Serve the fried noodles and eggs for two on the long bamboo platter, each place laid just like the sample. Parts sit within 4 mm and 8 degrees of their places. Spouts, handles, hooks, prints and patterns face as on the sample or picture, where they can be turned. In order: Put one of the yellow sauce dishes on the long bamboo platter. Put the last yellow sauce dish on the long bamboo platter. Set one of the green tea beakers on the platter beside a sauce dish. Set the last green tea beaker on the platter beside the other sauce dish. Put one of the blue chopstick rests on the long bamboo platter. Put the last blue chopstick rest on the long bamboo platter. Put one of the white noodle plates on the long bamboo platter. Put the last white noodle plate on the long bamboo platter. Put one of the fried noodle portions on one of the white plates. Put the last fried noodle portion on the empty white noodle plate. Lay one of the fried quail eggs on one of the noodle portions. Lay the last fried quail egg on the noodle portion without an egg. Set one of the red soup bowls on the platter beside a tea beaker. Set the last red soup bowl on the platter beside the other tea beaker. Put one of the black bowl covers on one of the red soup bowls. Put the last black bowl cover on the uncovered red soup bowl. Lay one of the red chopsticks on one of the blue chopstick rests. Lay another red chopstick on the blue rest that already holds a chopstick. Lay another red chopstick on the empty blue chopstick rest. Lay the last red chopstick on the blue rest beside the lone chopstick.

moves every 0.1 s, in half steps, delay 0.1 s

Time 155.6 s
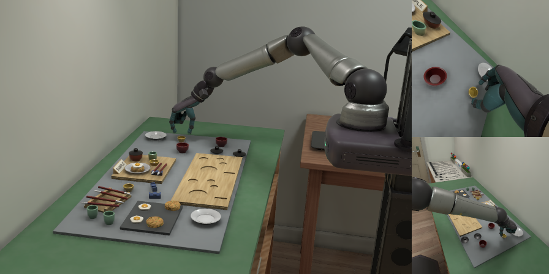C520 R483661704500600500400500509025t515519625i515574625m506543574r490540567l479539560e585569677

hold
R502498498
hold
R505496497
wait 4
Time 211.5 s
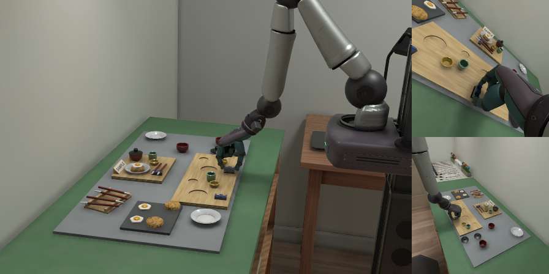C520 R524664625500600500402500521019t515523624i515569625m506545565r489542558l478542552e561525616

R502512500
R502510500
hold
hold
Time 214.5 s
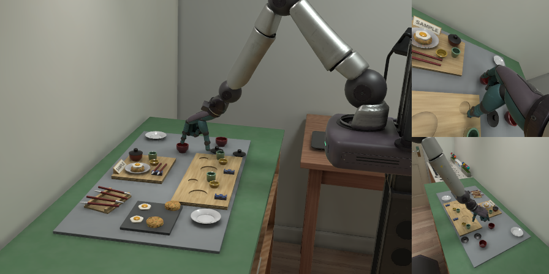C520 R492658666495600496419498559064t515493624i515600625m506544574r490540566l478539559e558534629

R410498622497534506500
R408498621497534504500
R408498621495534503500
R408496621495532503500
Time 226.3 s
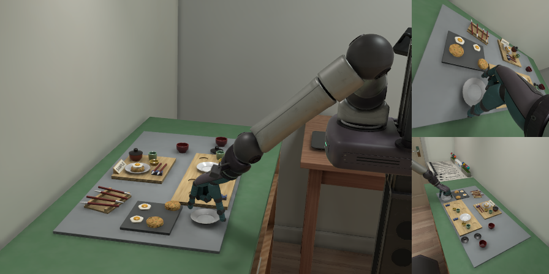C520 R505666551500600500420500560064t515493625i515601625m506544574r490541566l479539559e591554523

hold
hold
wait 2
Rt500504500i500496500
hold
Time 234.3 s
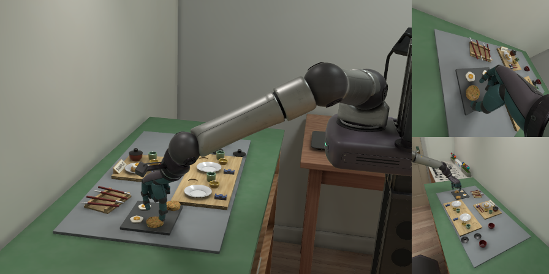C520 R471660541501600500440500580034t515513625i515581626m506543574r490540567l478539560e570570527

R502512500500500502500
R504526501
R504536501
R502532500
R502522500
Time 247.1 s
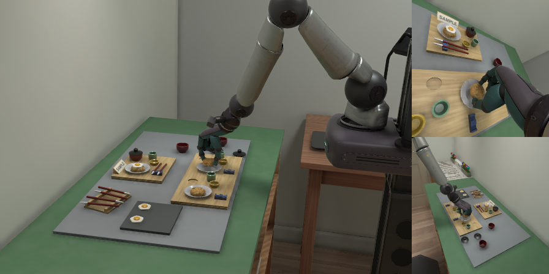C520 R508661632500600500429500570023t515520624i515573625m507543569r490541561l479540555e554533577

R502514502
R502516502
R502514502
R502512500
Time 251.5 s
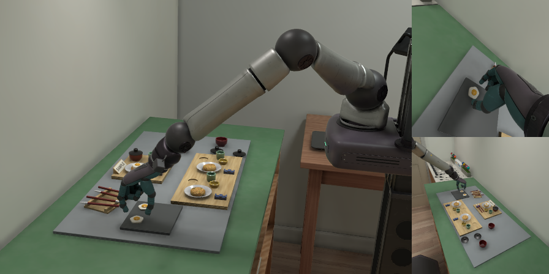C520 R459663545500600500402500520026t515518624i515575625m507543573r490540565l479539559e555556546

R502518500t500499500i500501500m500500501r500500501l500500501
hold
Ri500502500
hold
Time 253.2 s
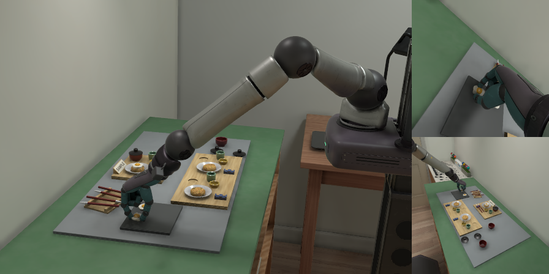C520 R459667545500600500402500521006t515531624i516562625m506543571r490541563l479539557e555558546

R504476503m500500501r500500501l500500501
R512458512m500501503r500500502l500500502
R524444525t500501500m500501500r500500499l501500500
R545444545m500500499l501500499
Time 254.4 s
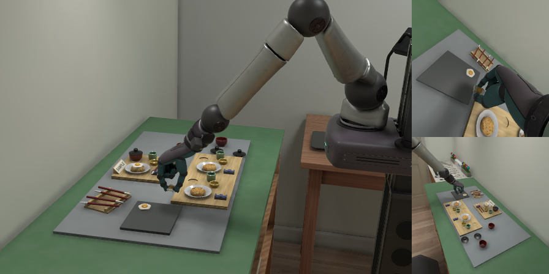C520 R485656571499600500402500520005t515532624i516561625m506543573r490540564l479539558e564532560

R583502580500498500500
R566510563e500482535
R547518545500498498500e490500519
R529522528e487510506
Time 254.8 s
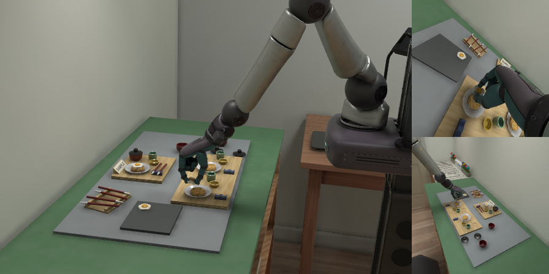C520 R497657584499600500402499519006t515531624i516561625m506543573r490541565l479539559e564528566

Re490510500
hold
hold
hold
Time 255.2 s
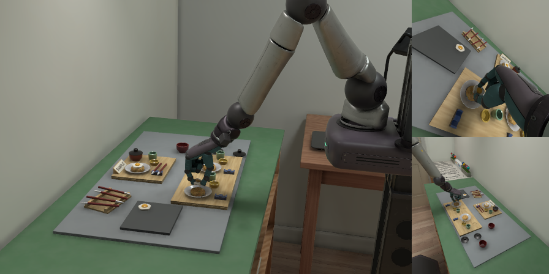C520 R499659586500600500402500519006t515531624i516561625m506543573r490541565l479539559e563529566

hold
R502504500
R502508500
R502512500
R502514500500500502500
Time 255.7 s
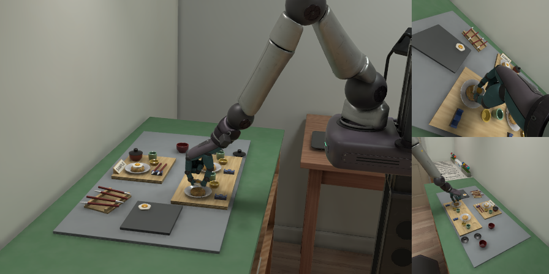C520 R499660586500600500402500519006t515531624i516561625m506543573r490541565l479539559e562530566

R502512500
R502510500
hold
hold
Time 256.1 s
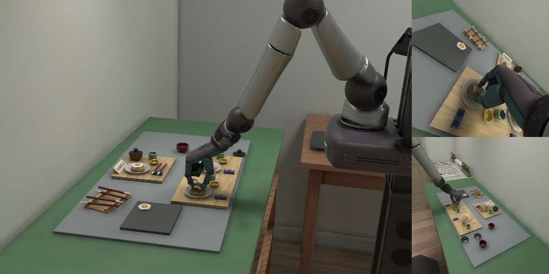C520 R499662586500600500402500519006t515531624i516561625m506543573r490541565l479539559e561532565

hold
R502498502
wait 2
Rt500499500i500502500
Rt500494500i500507500m500500501r500500501
Rt500489500i499512500l500500501
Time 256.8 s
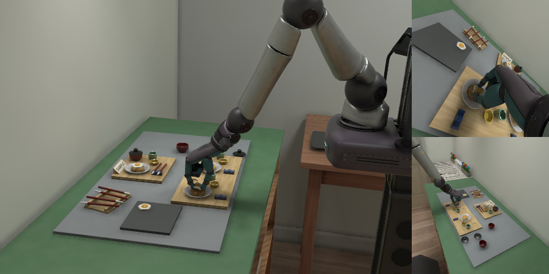C520 R499662586500600500402500519007t515531624i516563625m506543573r490541565l479539559e561532565

Rt500488500i499512500r500500501
hold
hold
hold
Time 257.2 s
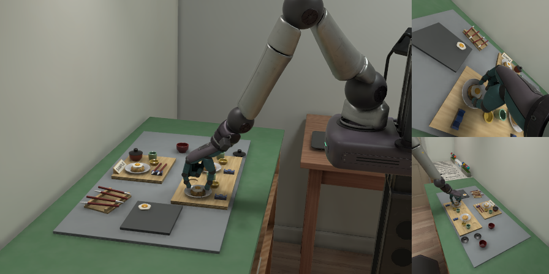C520 R499662586500600500402500519026t515518624i515575625m506543574r490540566l479539560e561532565

hold
R498492500
R493478495
R475472483
R449474468
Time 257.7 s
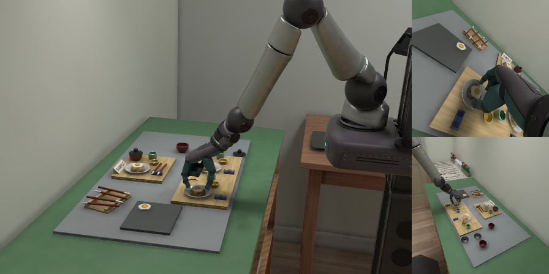C520 R498661585499600500402500519027t515518624i515576625m506543574r490541566l479539560e562531565

R423484453
R403492441
R392496433
R389498431
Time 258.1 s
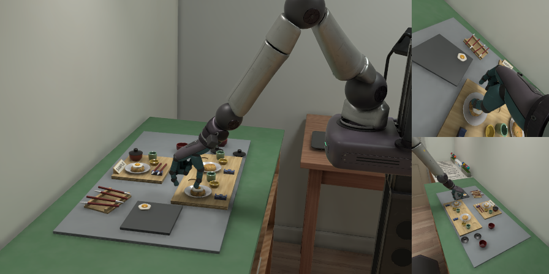C520 R486659578500600500402500519027t515518624i515576625m506543574r490541566l479539560e560534563

R391498431
R398498436
R414504448
R438512462
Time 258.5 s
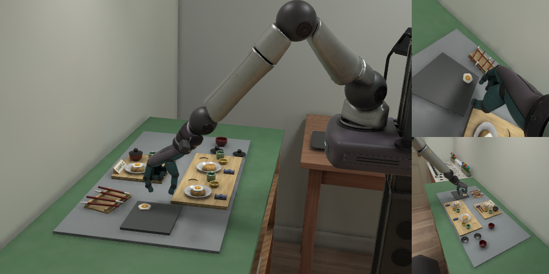C520 R469659567500600500402500519027t515518624i515576625m506543574r490541566l479539560e555542560

R462516477
R482512489
hold
hold
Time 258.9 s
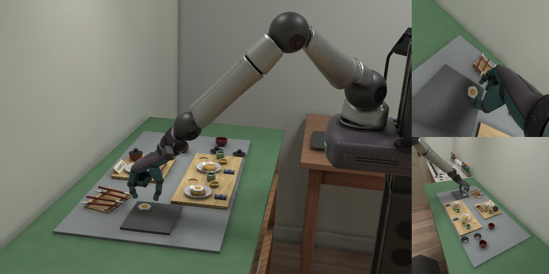C520 R462661563500600500402500519027t515518624i515576625m506543574r490541566l479539560e553546559

hold
R502512500500494500500
R502526500500488500500
R504532501
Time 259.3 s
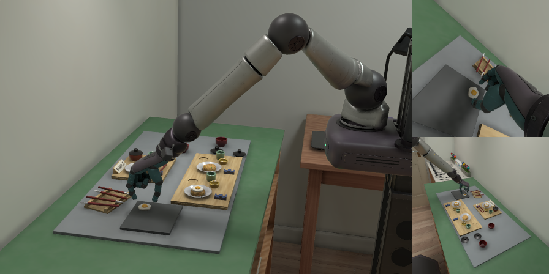C520 R462663563500600500401500515027t515518624i515576625m506543574r490541566l479539560e552547559

R504530501500492500500
R504518501
hold
hold
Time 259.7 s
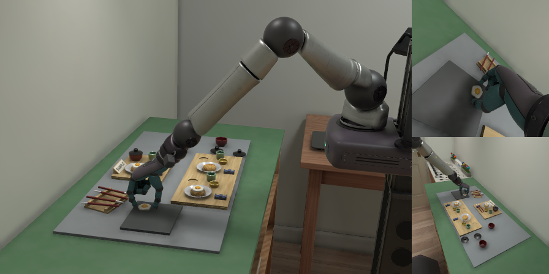C520 R462666563500600500401500513027t515518624i515576625m506543574r490541566l479539560e550549560

R502500502
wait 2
Rt500512500i500488500
hold
Rt500508500i500492500
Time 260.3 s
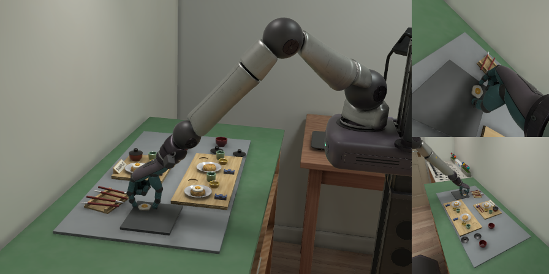C520 R462667563500600500401500513018t515524624i515570626m506543574r490541566l479539560e550549561

Rm500500499r500500499l500500499
Rt500502499i500498499m500500498r500500498l500500498
Rm500500498
Rt500502500i500498500m500500498r500500498l501501498
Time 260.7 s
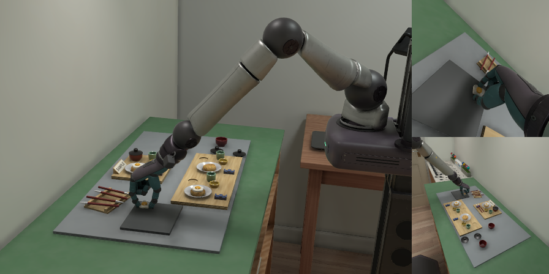C520 R462667563500600500401500513009t515529624i515564625m507543572r490541564l478539558e550549561

Ri500499500
Rt500499500i500501500m500500503r500500502l500500502
Rt500501500i500498500m500500502r500500501l500500501
Ri500499500m500500502r500500502l500499502
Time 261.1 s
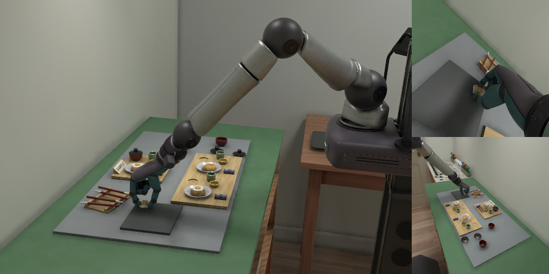C520 R462667563500600500401500513009t515530624i515564625m507543573r490540564l479539558e550549561

R504490503t500502500m500500499r500500499l501500500
R503474505t500502500i500499500m500500498l500500499
R512456514t500501500m500500501r500500501l500500501
R521442530t500501500i500499500m499500500r499500500l501500500
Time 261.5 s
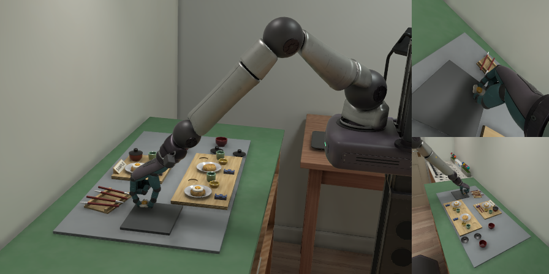C520 R462665563500600500401500513006t515532624i515562625m507543572r490540564l479539558e551547561

R537442554t500499500i500501500m499500502r500500502l500500501
R554452581500502500500t500501500i500498500m500501500r500500499
R569468602m500500499l500500499
R579482614500504500500m500500498r500500498
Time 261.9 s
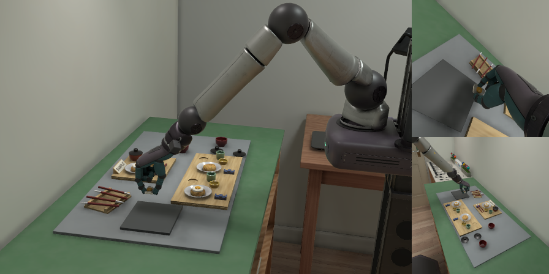C520 R468657572500600500401500513006t515532624i515562625m506544573r490540565l478539559e554537569

R584492619t500502500m500500498l501500498
R583498621500504500500t500501500
R583498623
R583498623t500499500i500501500
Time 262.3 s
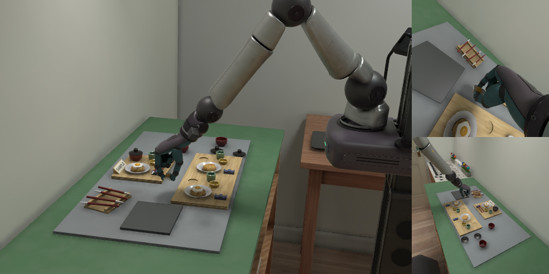C520 R480656590499600500401499515004t516533624i516560625m506544571r490540563l479539557e556530581

R585498623500502500500m500500501l500500501
R585500622500504498500r500500501
R584500619
R582498619
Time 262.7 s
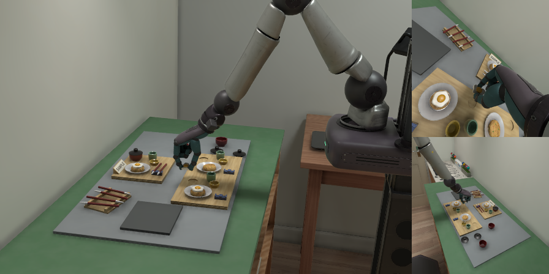C520 R493656609500600501401500517005t515532624i516561625m506544572r490540564l479539558e559525596

R577500612498502500500
R567502598m500500501
R555510577500502500500e511500563
R539522554500502500500r500500501e493512537
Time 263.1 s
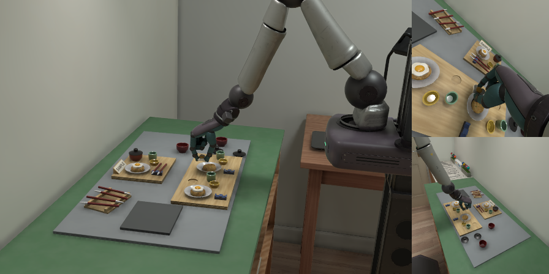C520 R504656626500600500402500518005t515532624i516561625m506544573r490540564l479539558e563523611

R522524533
hold
R505508507
hold
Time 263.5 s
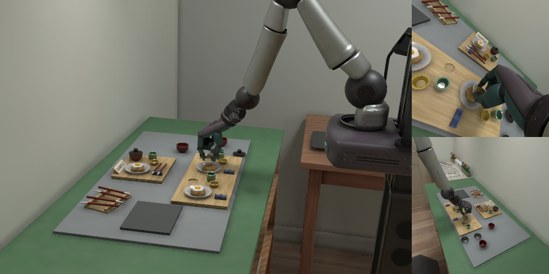C520 R508659632500600500402500518005t515532624i516561625m506544573r490540565l479539558e561525614

Rl500500501
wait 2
R502504498
R502508498
R502512498
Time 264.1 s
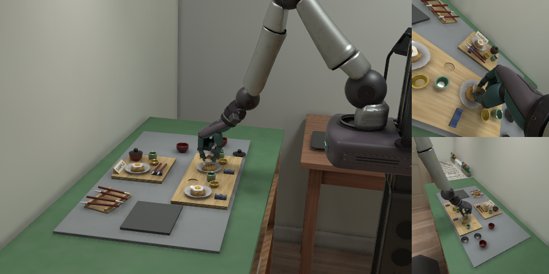C520 R508660632500600500402500519005t515532624i516561625m506544573r490540565l479539559e560525613

R502512498
R502510500
R502508500
R502506500
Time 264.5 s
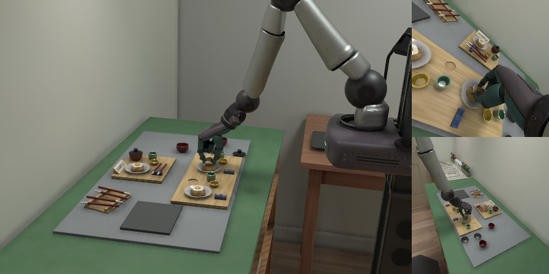C520 R508662631500600500402500519005t515532624i516561625m506544573r490540565l479539559e559527613

hold
hold
hold
Rt500499500i500501500
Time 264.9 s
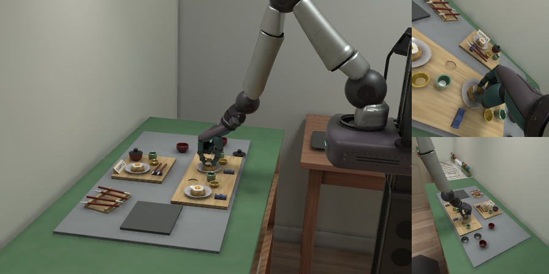C520 R508662631500600500402500519005t515532624i516561625m506544573r490540565l479539559e558527613

Rt499495501i499505501
Rt499486501i499514501m500500501r500500501
Rt500482500i500518500l500500501
Rt500486499i500514499
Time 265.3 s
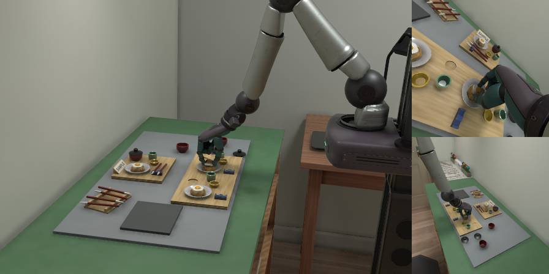C520 R508662631500600500402500519019t515523625i515571626m506544574r490540566l479539559e558527613

hold
Rt500497500
hold
R502496500
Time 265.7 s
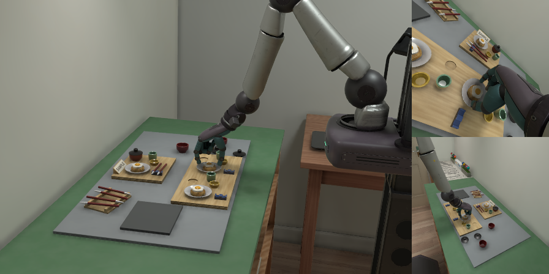C520 R508662631500600500402500519035t515512624i515581625m506544574r490540566l478539560e558527613

R503482505500502500500
R506466513500504500500
R511458541500514500500
R517458572500524500500
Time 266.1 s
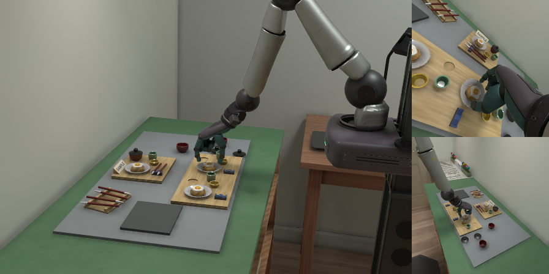C520 R508659633500600500402500521035t515512624i515581625m506544574r490540566l478539560e561524614

R522472604500534500500
R524484622500540500500
R528494633500544500500
R528496635500546500500
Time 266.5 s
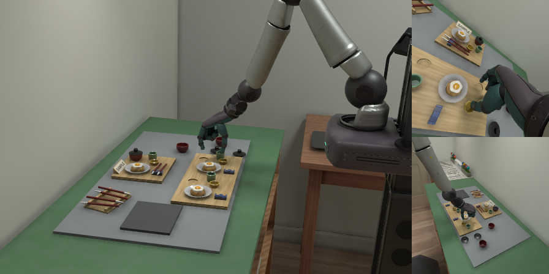C520 R511655650500600500408500539035t515512624i515581625m506544574r490540566l478539560e565523620

R530498636500546500500
R530498636502546500500
R531500638502546500500
R530498636502546500500
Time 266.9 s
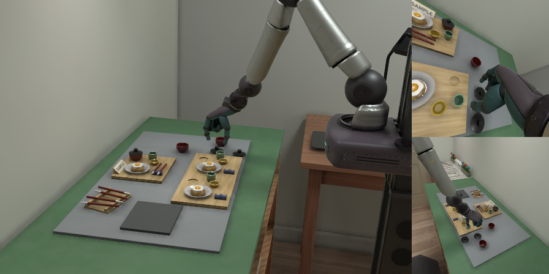C520 R516655672500600500421500561035t515512624i515581625m506544574r490540566l478539560e566525626

R527500629500544500500
R525504617500540500500
R520514589500530500500
R513524559502520500500
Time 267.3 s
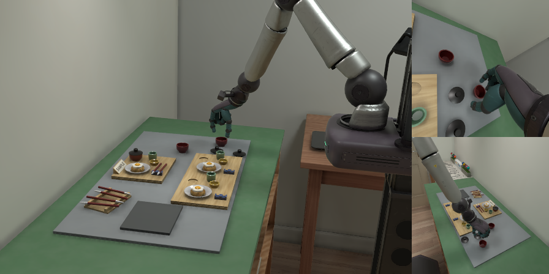C520 R519656691500600500436501577035t515512624i515581625m506544574r490540566l478539560e565529633

R509522530
hold
hold
R502500500
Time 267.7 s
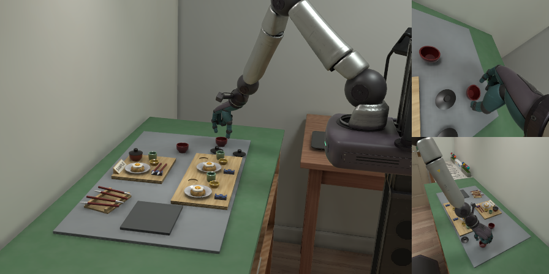C520 R520659695500600500440500580035t515512624i515581625m506544574r490540566l478539560e563532634

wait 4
R500498498
hold
hold
hold
R502514498
R503530496
